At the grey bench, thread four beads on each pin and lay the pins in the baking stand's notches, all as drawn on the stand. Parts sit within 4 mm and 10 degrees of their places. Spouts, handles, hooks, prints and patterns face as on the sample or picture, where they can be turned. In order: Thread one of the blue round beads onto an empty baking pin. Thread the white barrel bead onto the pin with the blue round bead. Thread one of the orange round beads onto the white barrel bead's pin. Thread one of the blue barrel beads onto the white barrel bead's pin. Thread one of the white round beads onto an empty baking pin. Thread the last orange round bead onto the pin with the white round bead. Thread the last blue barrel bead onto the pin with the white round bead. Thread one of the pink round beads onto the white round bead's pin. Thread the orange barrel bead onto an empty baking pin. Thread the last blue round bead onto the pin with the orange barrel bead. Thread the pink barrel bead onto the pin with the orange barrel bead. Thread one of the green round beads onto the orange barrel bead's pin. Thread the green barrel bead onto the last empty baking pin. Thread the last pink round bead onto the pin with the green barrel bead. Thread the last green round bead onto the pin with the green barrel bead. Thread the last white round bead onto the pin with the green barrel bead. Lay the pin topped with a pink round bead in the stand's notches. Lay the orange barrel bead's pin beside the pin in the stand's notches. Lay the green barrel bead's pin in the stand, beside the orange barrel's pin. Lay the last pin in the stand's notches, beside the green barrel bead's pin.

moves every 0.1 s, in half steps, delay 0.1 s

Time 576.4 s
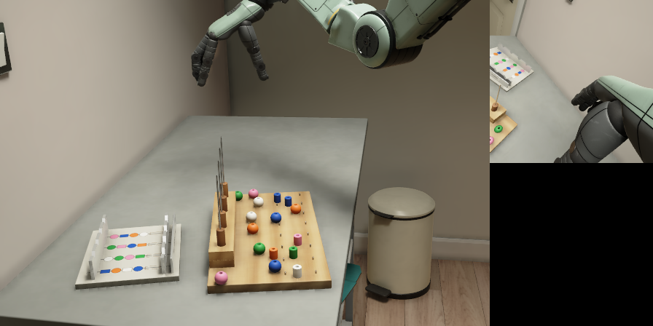C519 R488566590500600500401500488115t519487648i527625649m505626650r484626645e561539531

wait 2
Re501496498
R500502500e502490496
Re503484495
Re503480493
Re504476491
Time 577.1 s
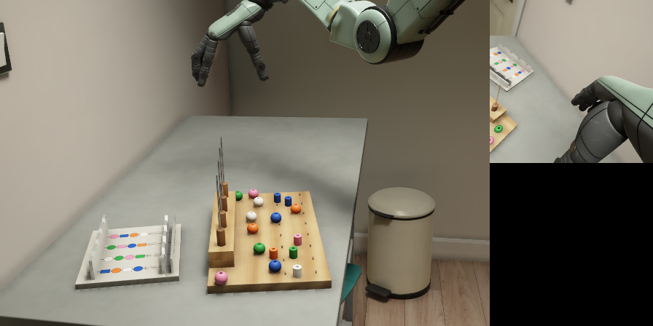C519 R488566590500600500401500488115t519487648i527625649m505626650r484626645e561536530

Re506474492
Re504472491
Re504470491
Re504468491
Re503468493
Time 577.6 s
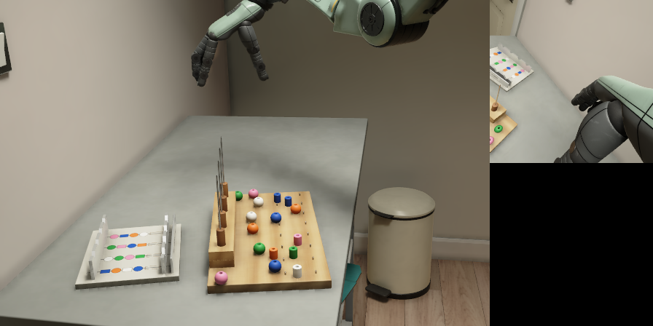C519 R488567590500600500401500488115t519487648i527625649m505626650r484626645e562528528

Re503470493
Re503474495
R500498500e502478496
Re502482496
hold
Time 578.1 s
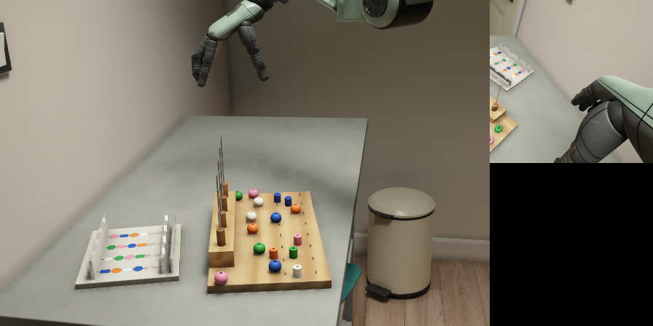C519 R488566590500600500401500488115t519487648i527625649m505626650r484626645e563520527

R501498498
hold
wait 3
Ri498500500m500490500r500497500
Ri496500500m500464493r500471500
Ri494500499m501437469r501436480
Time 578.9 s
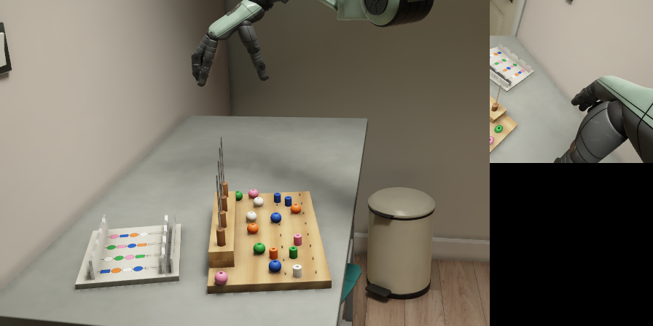C519 R488566590500600500401500488115t519487648i526625649m505620650r484624646e563520527

Ri494500499m502440451r502430450
Rm504464449r503453442
Rr502484455
Rm500499488
Rm500500496r500500491
